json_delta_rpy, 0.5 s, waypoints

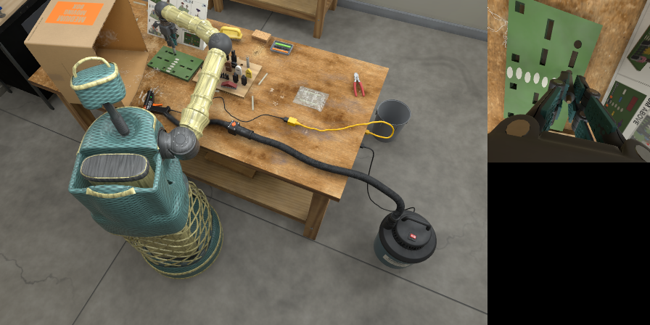R 890 -38 983, -1 0 -100, 89 -46 -1, 11. Base. Camera -813 -590 2486, 50 6 -86, 2 -100 -6

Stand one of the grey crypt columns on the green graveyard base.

{"arm": {"position": {"x": 0.0, "y": 1.1, "z": -7.8}, "rotation": {"roll": 0.0, "pitch": -0.1, "yaw": 0.0}, "grip": 0.06}}
